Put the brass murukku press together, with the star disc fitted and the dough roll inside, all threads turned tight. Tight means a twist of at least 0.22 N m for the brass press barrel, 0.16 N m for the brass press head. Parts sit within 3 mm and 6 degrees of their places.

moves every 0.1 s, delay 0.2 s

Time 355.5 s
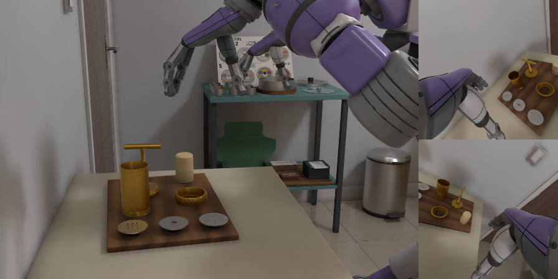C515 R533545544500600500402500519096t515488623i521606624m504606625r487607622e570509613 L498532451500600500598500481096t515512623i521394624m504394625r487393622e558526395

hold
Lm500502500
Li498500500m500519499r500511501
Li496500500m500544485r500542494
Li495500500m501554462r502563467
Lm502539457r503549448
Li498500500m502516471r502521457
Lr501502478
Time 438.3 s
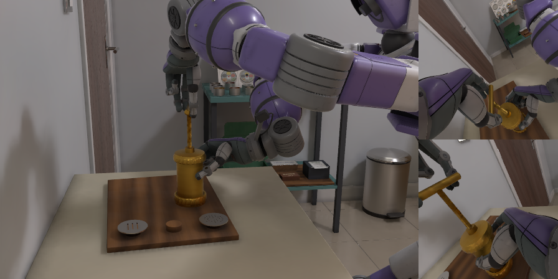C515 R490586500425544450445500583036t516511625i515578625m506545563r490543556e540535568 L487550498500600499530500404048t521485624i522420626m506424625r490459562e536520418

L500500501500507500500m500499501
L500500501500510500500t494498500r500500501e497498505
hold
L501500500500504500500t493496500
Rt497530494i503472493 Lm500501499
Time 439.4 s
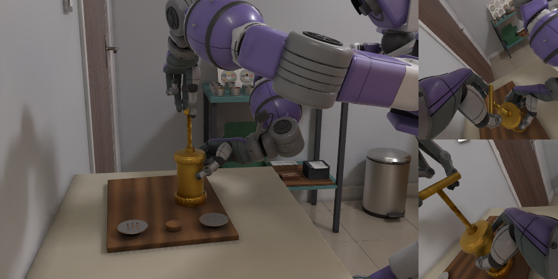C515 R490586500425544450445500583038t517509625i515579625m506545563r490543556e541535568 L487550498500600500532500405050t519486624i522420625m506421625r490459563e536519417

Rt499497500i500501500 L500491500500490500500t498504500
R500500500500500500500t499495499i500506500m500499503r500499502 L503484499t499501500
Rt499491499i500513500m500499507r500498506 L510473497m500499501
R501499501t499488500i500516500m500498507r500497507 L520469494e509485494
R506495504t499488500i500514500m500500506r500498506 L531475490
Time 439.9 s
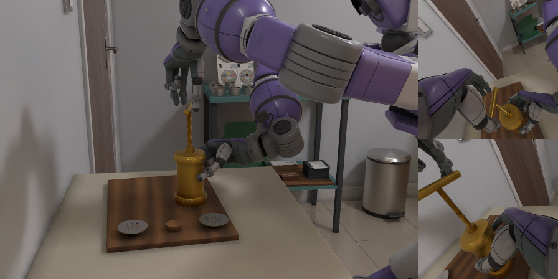C515 R490586500425544450444500583048t516503624i515588625m506544566r490542559e541535568 L489544497500600500546500411060t515491624i524415625m506416625r490460566e538516416

R513490508m500500505r500499504 L536484488
R520486513 L529491490
R524482517 L519494494
R526480519r500500501 L508498498
R525482518
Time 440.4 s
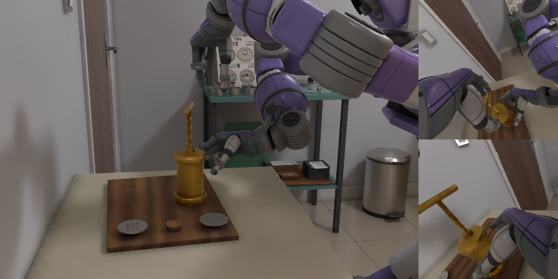C515 R498581505426544450444500583066t515491624i515602625m506543574r490540565e542531573 L503535493500600500546500411060t515491624i524415625m506415626r490460566e545513409

R519485513t500501500 L500500500
R513490508m500500501 L500500500
R506495504
hold
hold
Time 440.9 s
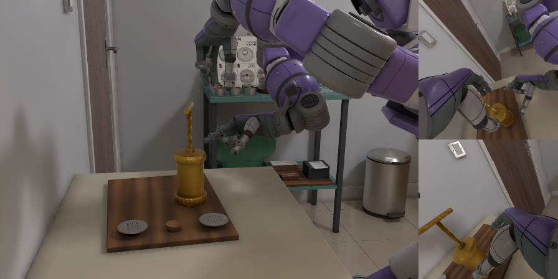C515 R507574511426544450444500583065t515492624i515602625m506543574r490540566e544526579 L504535492500600500546500411060t515491624i524415625m506415626r490460566e545513409

hold
hold
hold
hold
hold
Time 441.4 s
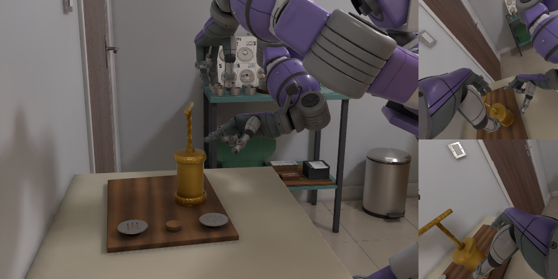C515 R506574511425544450444500583065t515492624i515602625m506543575r490540566e544527579 L504535492500600500546500411060t515491624i524415625m506415626r490460566e545513409

hold
hold
hold
hold
hold
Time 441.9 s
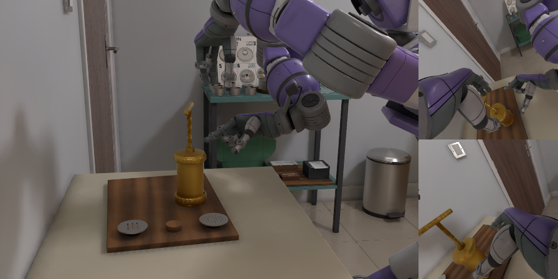C515 R506574511425544450444500583065t515492624i515602625m506543575r490540566e544527579 L504535492500600500546500411060t515491624i524415625m506415626r490460566e545513409

done
